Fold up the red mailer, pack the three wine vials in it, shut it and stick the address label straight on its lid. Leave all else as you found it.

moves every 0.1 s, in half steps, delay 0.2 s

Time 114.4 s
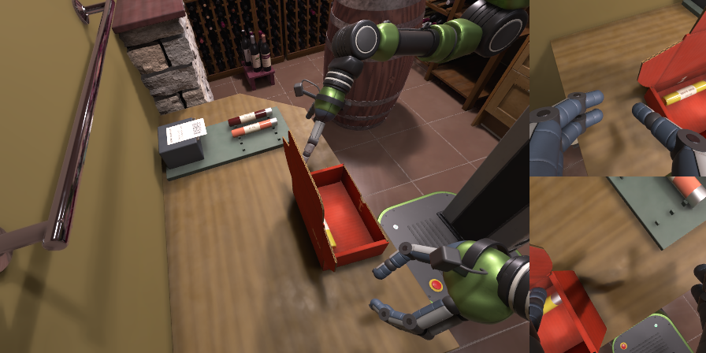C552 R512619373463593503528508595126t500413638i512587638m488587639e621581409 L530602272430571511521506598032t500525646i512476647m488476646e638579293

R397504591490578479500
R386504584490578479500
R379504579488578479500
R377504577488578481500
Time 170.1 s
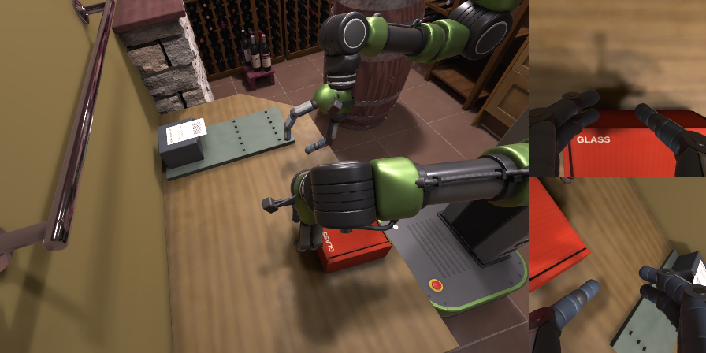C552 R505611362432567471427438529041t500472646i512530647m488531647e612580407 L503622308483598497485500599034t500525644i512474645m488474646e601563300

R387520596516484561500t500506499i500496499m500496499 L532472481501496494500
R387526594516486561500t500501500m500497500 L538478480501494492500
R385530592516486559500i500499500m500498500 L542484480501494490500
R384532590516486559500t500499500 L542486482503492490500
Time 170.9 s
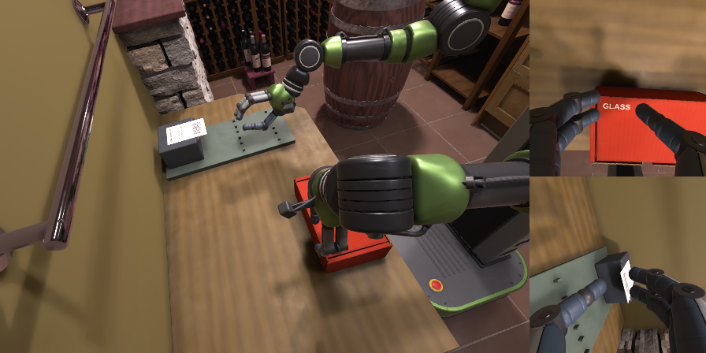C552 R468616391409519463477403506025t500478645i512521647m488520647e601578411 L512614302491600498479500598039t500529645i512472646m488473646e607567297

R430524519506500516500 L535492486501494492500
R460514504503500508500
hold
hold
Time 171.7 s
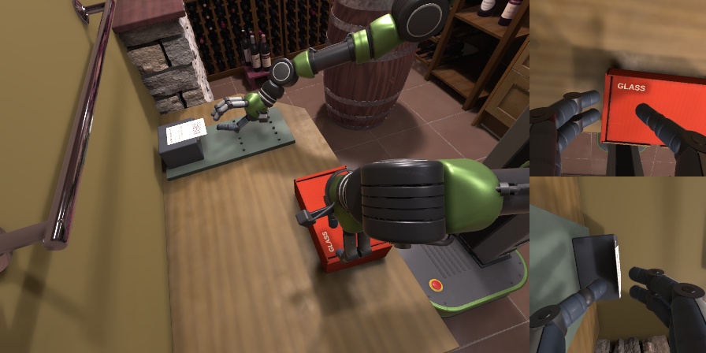C552 R450622399409502459499400499025t500478645i512521647m488520647e581570415 L520612299497600499475500597039t500529645i512472646m488473646e611569297

R454496487
R456498486
R461498488
R467496489
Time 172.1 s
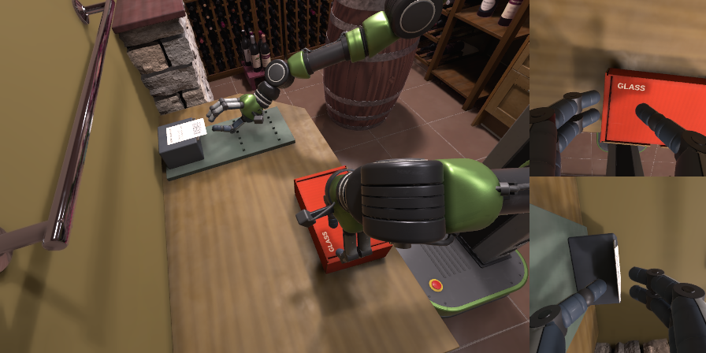C552 R446622398409501459499400499025t500478645i512521647m488520647e575566415 L520612299497600499475500597039t500529645i512472646m488473646e611569297

hold
R489496495
hold
R502496498
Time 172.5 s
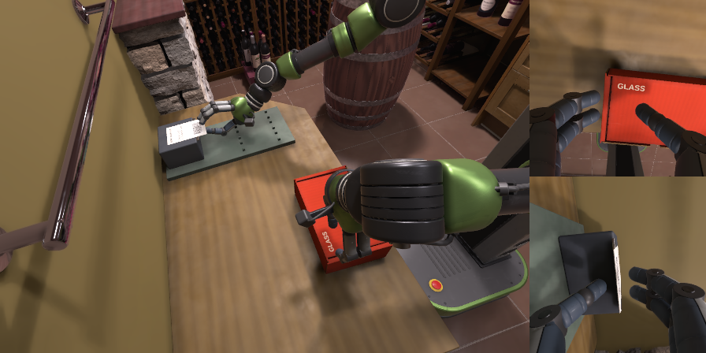C552 R440622397409501459499400499025t500478645i512521647m488520647e565559415 L520612299497600499475500597039t500529645i512472646m488473646e611569297

hold
hold
hold
hold
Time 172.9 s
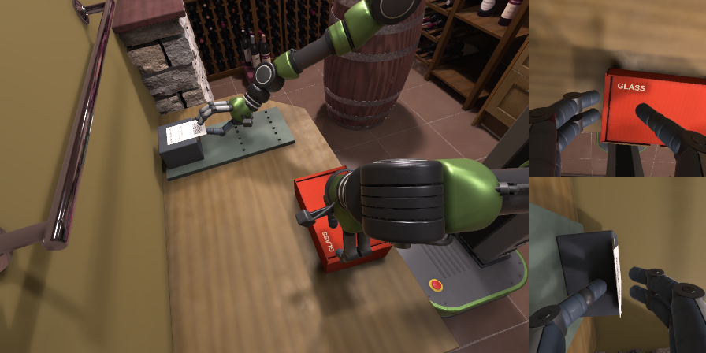C552 R439622396409502459499400499025t500478645i512521647m488520647e563558415 L520612299497600499475500597039t500529645i512472646m488473646e611569297

R506494499
R506492497
hold
hold
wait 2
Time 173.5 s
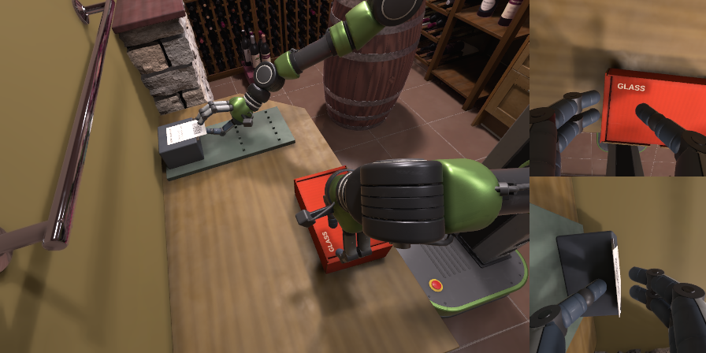C552 R439622396409502459499400499025t500478645i512521647m488520647e564559414 L520612299497600499475500597039t500529645i512472646m488473646e611569297

Rt500505500i500494500m500494500
hold
Rt500505500i500494500m500494500
Rt500505500i500494499m500494499
Rt500505500i500494500m500494500
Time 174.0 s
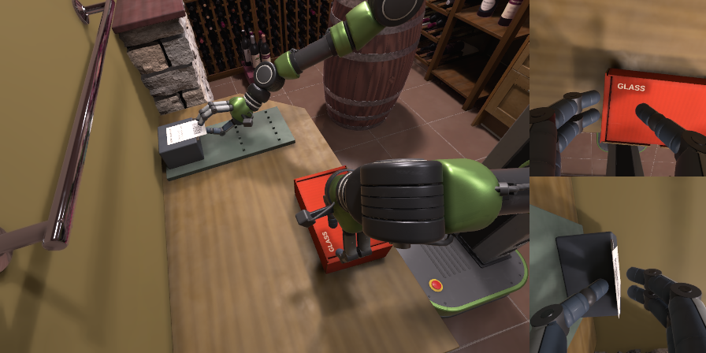C552 R439622396409502459499400499018t500482645i512517647m488517647e565559414 L520612299497600499475500597039t500529645i512472646m488473646e611569297

Rt500505500i500494500m500495500
Rt500505500i500495500m500495500
Rt500505500i500494500m500494500
Rt500505500i500495500
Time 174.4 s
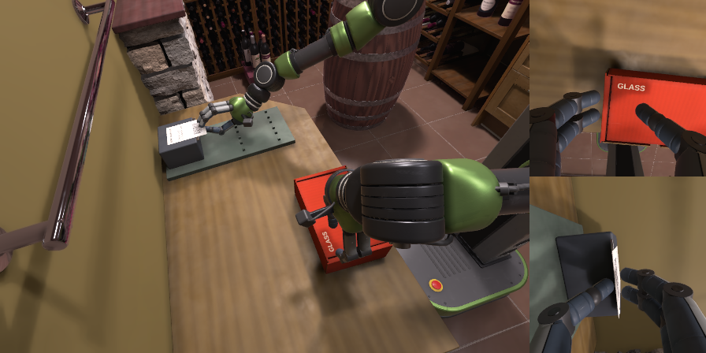C552 R439622396409502459499400499006t500487645i512511647m488510647e565559414 L520612299497600499475500597039t500529645i512472646m488473646e611569297

Rt500501500i500499500m500499500
R504496500t500511494i500491495m500491495
Rt500522487i500482490m500482490
Rt500530479i500476485m500476485
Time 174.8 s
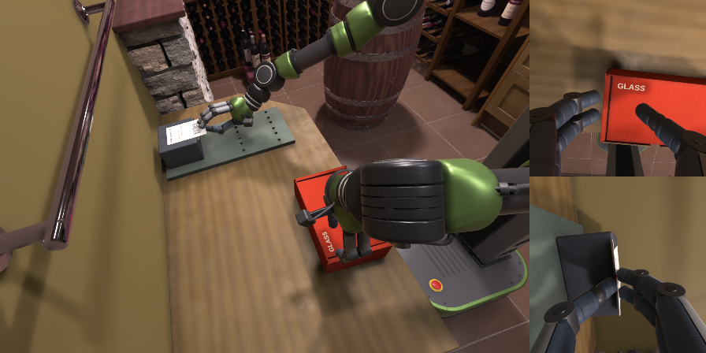C552 R439622396409502459499400499000t500491646i512507648m488507647e565559414 L520612299497600499475500597039t500529645i512472646m488473646e611569297

Rt500529480i500476486m500476486
Rt500528481
Rt500527482
hold
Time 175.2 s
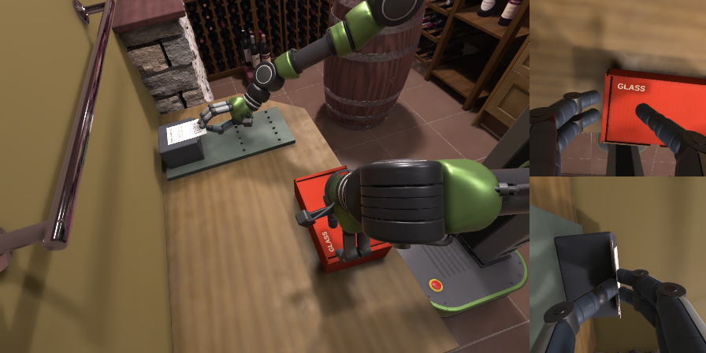C552 R439622396409501459499400499000t500494644i512505646m488505646e564559414 L520612299497600499475500597039t500529645i512472646m488473646e611569297

R504490498
R500472498
R498452496
R498434496
R507422493500500500500
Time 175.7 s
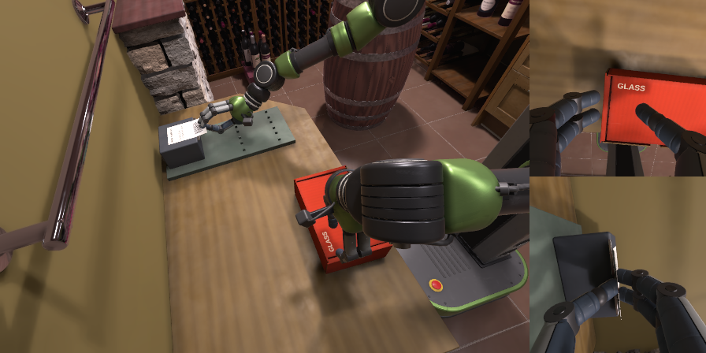C552 R439621396409502459498400499000t500494643i512505646m488505646e566560414 L520612299497600499475500597039t500529645i512472646m488473646e611569297

R529418487
R555422472500500498500
R584442453502500496500
R604462437502502496500
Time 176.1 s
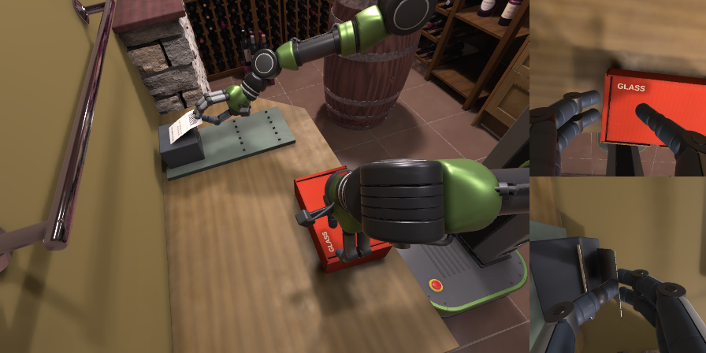C552 R440611395409502459498400499000t500494643i512505646m488505646e573565413 L520612299497600499475500597039t500529645i512472646m488473646e611569297

R615476426502502496500
R621482421502502496500
R621484421501500494500
R623488421501500494500
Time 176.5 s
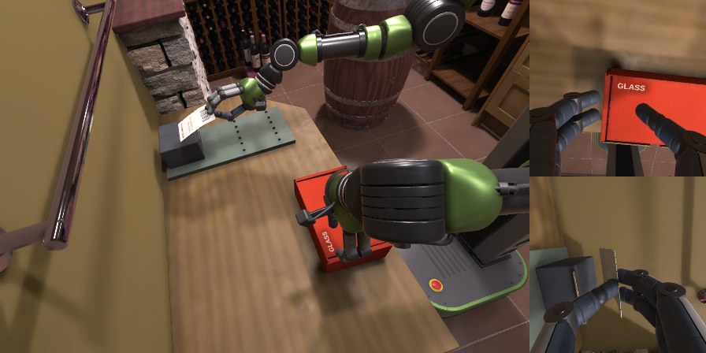C552 R454604387409505460495400498000t500494643i512505646m488505646e590574410 L520612299497600499475500597039t500529645i512472646m488473646e611569297

R621488421501500494500
R621490419502502496500
R620492417502502496500t500526483
R618496416501502494500
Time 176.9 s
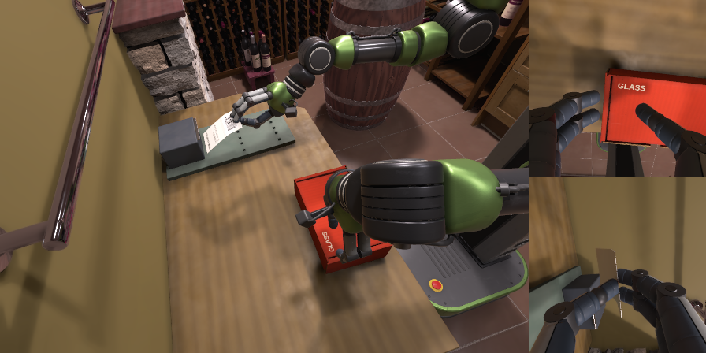C552 R472602374409509460491400498000t500494643i512505646m488505646e608579408 L520612299497600499475500597039t500529645i512472646m488473646e611569297

R618498414501500494500
R616502414501500494500
R614506412501500494500
R612508410501500494500
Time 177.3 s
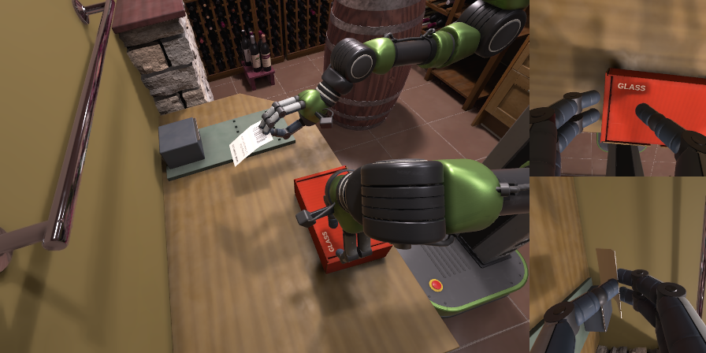C552 R491601361408513462488401497000t500494643i512505646m488505646e622581409 L520612298497600499475500597039t500529645i512472646m488473646e611569297

R609510409501500494500
R609512407501500494500
R609512407501502494500
R609514407503502492500
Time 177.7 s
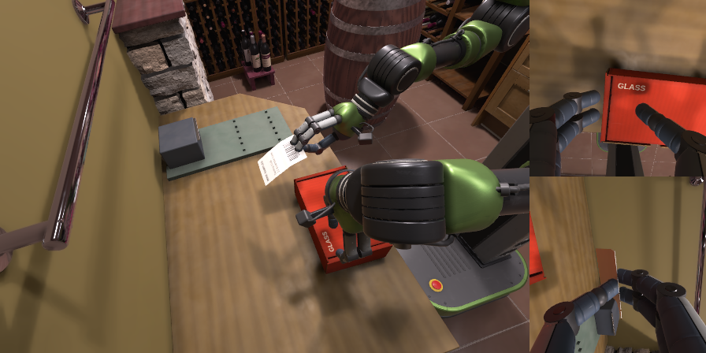C552 R508603346409516462484401496000t500494643i512505646m488505646e629581413 L520612298497600499475500597039t500529645i512472646m488473646e611569297

R609514407
R594510420501500494500
R565506447
hold
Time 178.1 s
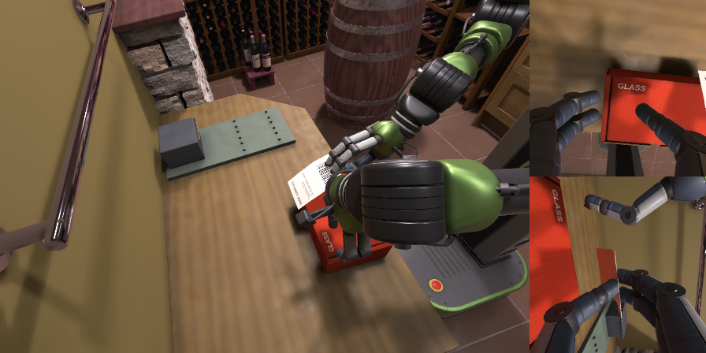C552 R525605331409520464480402495000t500494643i512505646m488505646e629581415 L520612298497600499475500597039t500529645i512472646m488473646e611569297

hold
hold
hold
hold
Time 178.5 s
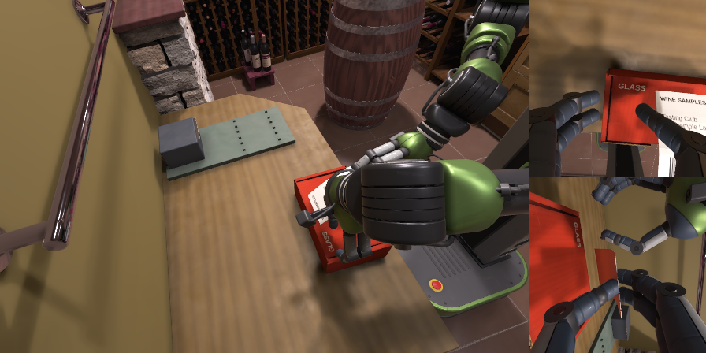C552 R532606324409522464479402495000t500494643i512505646m488505646e628581415 L520612298497600499475500597039t500529645i512472646m488473646e611569297

hold
R500500502
R500502502
Rt500525484i500476486m500476486
R500502502
hold
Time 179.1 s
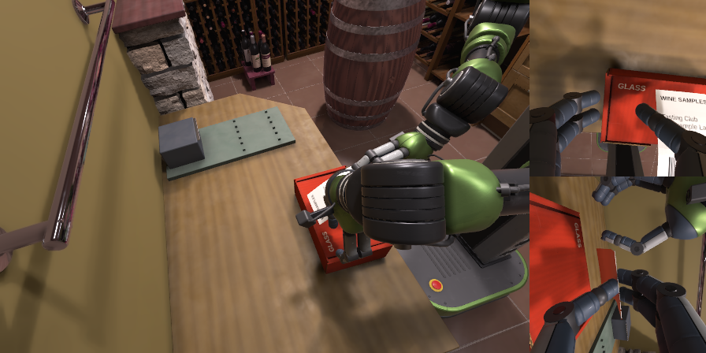C552 R532606324410522464478402495000t500494643i512505646m488505646e629581415 L520612298497600499475500597039t500529645i512472646m488473646e611569297

hold
hold
R496518498501500492500 L498502522
R492536499505500485500 L494504545500502500500
R498546500 L490510561
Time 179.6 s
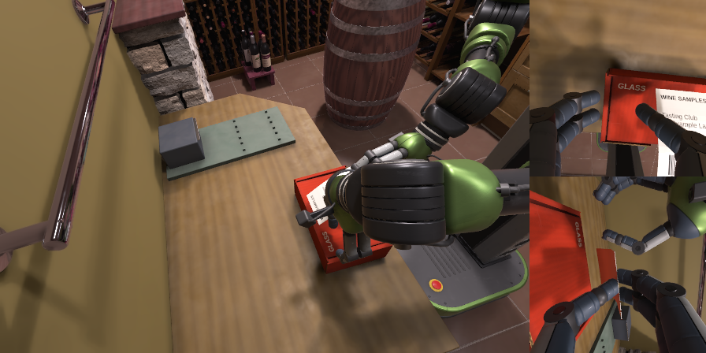C552 R532607325410522464478403495000t500494643i512505646m488505646e629581415 L520612298497600499475500597039t500529645i512472646m488473646e611569297

R506548503503500492500 L490514561
R517544504 L490520555500502502500
R521542506 L492524545
R523538506 L494528537
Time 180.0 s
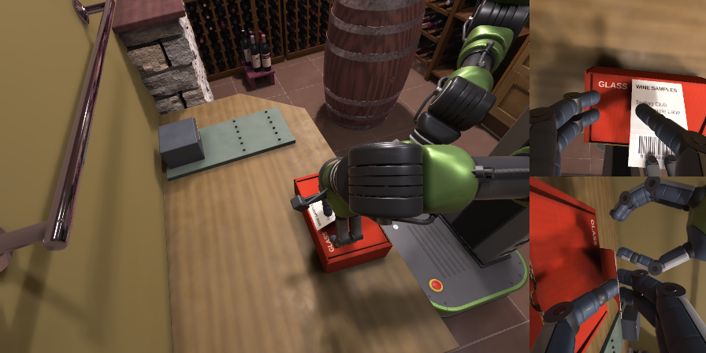C552 R532614325411528464472404493000t500494643i512505646m488505646e627581413 L518614307497600499476500597039t500529645i512472646m488473646e610569299

R521534506 L495530529
R515524505 L498532520
L499530512
R506504501 L502530504
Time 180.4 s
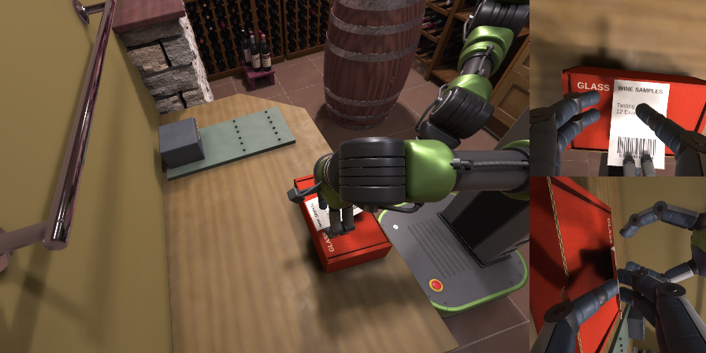C552 R535620325411529464472404493000t500494643i512505646m488505646e629581415 L517619313497600499476500597039t500529645i512472646m488473646e609568301

L502528502500500500500
L502528500
L502526500
L502518500
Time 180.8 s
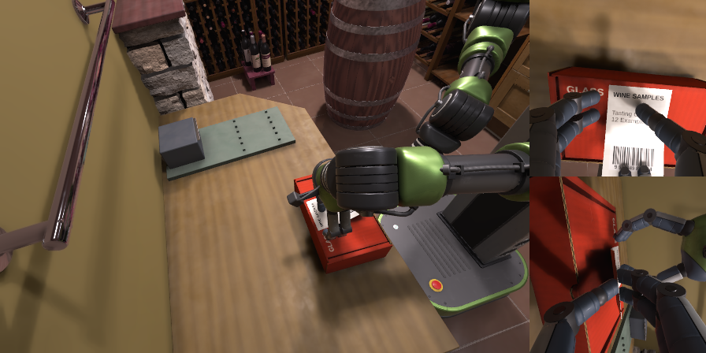C552 R535621326411529464472404493000t500494643i512505646m488505646e629581415 L517624314497600499476500597039t500529645i512472646m488473646e610569302

Lt500501501
L502516500
hold
Li500500501
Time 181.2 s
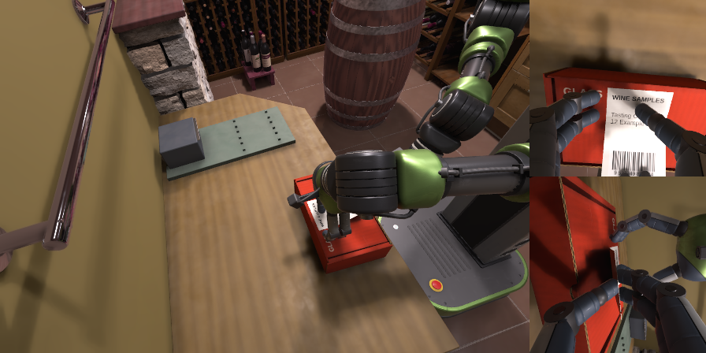C552 R535621326411529464472404493000t500494643i512505646m488505646e629581415 L517625314496600500477499597039t500528645i512472646m488472646e609568302

Lt500502502
Rt500519489i500481490m500481490
R502498500t500507497i500493497m500493497 Lt500503502
R500496500t500499500i500501500m500501500 Lm500500501
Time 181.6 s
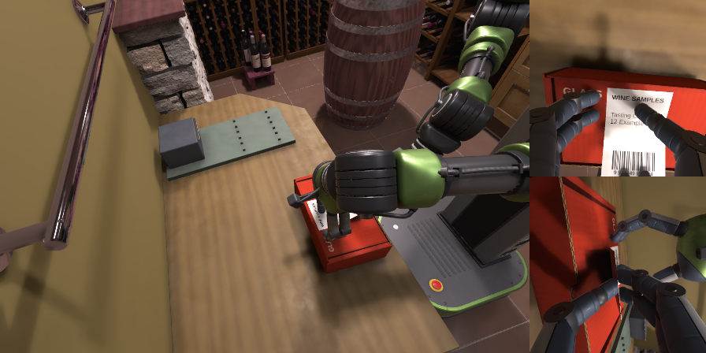C552 R535621326411529464472404493000t500494643i512505646m488505646e629581415 L517625314496600500477499597039t500528645i512472646m488472646e609568302

Rt500498500i500502500m500502500
R500496500t500497500i500503500m500503500 Lt500504501
R500496500t500496500i500504500m500504500
R498494500t500486500i500513500m500514500 Lt500504501
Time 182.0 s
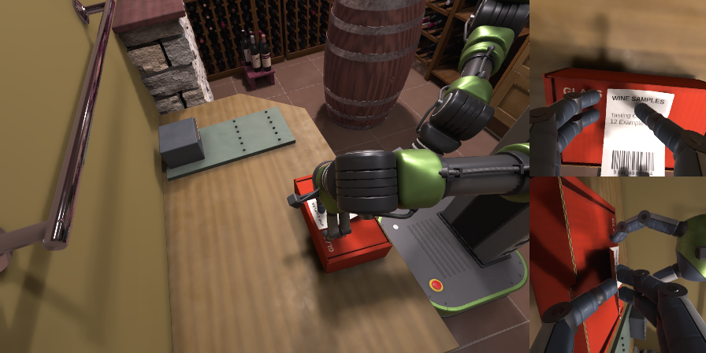C552 R535621325411529464472404493000t500491644i512507646m488506646e629581415 L517625314496600500476499597039t500528646i512472647m488472647e609568302

R498494500t500483501i500513501m500514501 Lt500504501
R498494498t500483501 Lm500499501
R498494498t500488501 Lt500505501
R498496500t500491501i500503500
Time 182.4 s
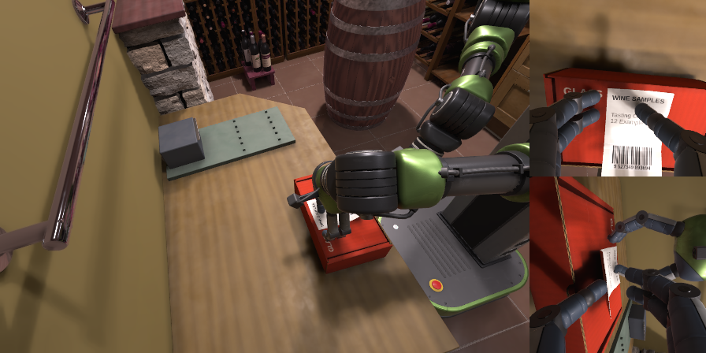C552 R535620325411529464472404493023t500478645i512518646m488518646e629581415 L517625314496600500476499597039t500528645i512472647m488473647e609568302

Rt500494501m500501500
R500500500 Lm500498501
Rt500498501
R502502502t500499501
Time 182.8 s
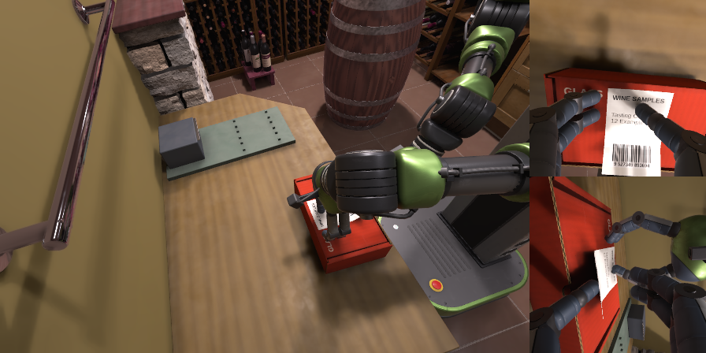C552 R535619325411529464472404493034t500471645i512522647m488522647e629581415 L517625314496600500476499597039t500529645i512473647m488473647e609568302

Rt500500501 Lt500505501
R502502502t500501501
Rt500502500 Li500499500m500497500
Rt500502500
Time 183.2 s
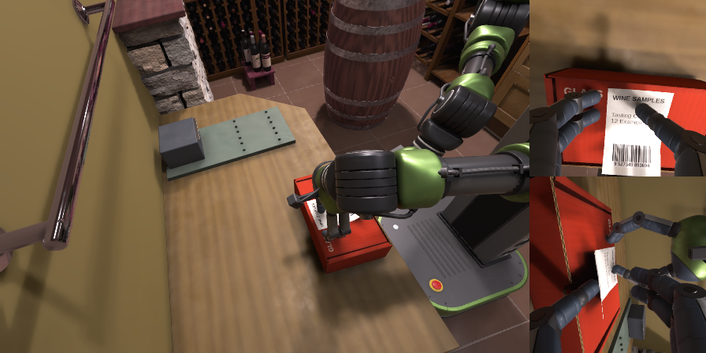C552 R535619325411529464472404493034t500471646i512522647m488522647e629581415 L517625314496600500476500597039t500529645i512473647m488473647e609568302

Rt500502500 Lm500497501
Rt500503500 L504516500i500499501m500497501
Rt500503499 Lt500506502
hold
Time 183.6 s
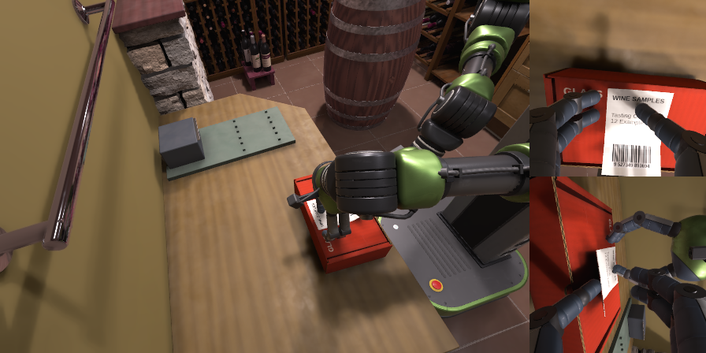C552 R536619325411529464472404493032t500473646i512522647m488522647e629581415 L517625314496600500476499597039t500528645i512472646m488473646e609568302

R502498500 Li500498501
R504498496t500502499 Lm500497501
R507498491
R511498487t500503499
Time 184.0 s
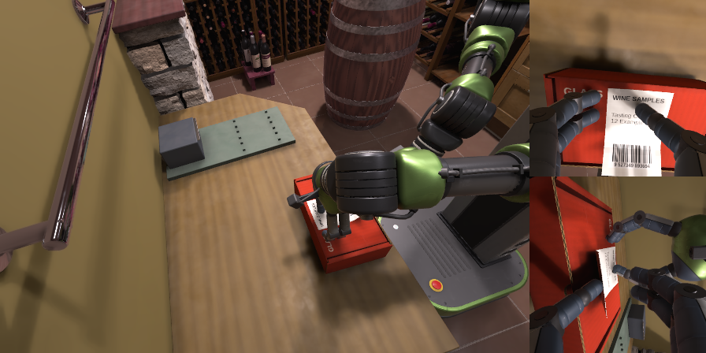C552 R535619325411529464472404493030t500474646i512522647m488522647e629581415 L517625314496600500477499597039t500529645i512472647m488472646e609568302

R513498485 Lt500507501m500497501
R512498483 Lm500497501
R512498483 Lm500498501
R512496481 Lm500499500
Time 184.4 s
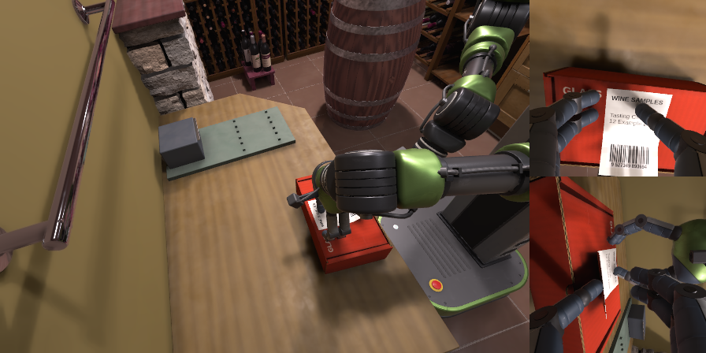C552 R536619324411529464472404493030t500475645i512522647m488522647e628581415 L517625314496600500477499597041t500529645i512472647m488471647e609568302

R512496481t500503500
R512496481 Li500500501m500501500
R512496481 Lt500504501i500501500
R512498483t500501500 Lm500503501
